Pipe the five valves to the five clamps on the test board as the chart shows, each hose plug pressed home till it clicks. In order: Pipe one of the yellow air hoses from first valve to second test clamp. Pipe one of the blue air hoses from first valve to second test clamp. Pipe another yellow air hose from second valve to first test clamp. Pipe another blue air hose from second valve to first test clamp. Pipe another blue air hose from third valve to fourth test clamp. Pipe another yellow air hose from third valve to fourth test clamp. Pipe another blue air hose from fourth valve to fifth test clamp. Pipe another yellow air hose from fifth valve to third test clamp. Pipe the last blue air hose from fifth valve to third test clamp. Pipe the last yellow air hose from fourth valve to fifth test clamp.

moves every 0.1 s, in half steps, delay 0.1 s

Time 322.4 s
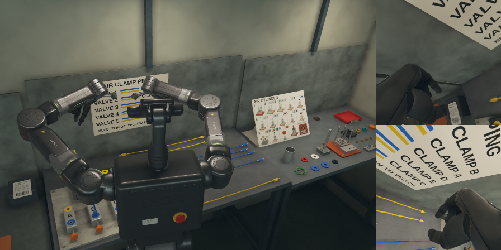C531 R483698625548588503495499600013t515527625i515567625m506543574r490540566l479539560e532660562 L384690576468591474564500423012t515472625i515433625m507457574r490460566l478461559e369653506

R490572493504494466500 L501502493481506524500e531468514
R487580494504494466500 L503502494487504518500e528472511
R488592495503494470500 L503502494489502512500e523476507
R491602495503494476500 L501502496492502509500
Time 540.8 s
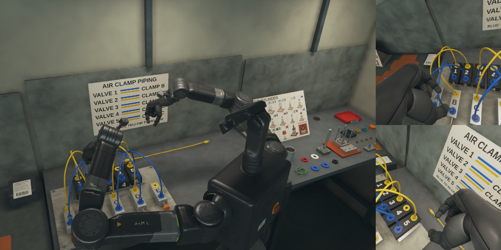C531 R469689578483596478421500561013t515527624i515566625m506544574r490540566l478539560e571666588 L428689500511597523590500455013t515473624i515433625m507457574r490459566l478461559e444671404

R503498503 B504475484
B505462476
L512496513 B506452470
B507446466
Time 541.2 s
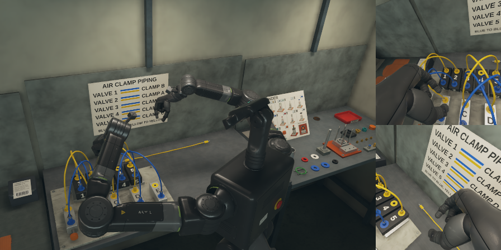C531 R481689593483596480425500566013t515527624i515566625m506544574r490540566l478539560e582667596 L436689518513597522587500451013t515473624i515433625m507457574r490459566l478461559e446671418

B508443463
B507443463
B507447466
B506454470
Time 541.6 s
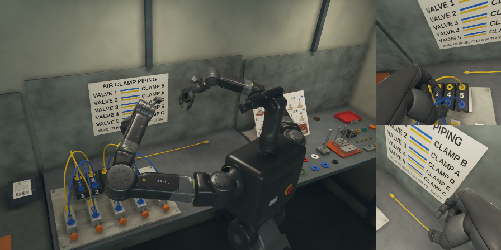C531 R510690623480596481432500573013t515527624i515566625m506544574r490540566l478539560e609666614 L457689553515597520581500441013t515473624i515433625m507457574r490459566l478461559e455671451

B505463475
B504474483
B502487492
hold
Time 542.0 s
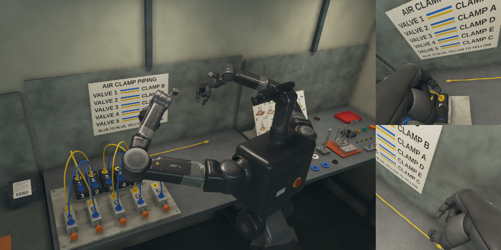C531 R529689639478596482437500578013t515527624i515566625m506544574r490540566l478539560e629666624 L472689572516597519577500436013t515473624i515433625m507457574r490459566l478461559e463671473

hold
hold
hold
hold
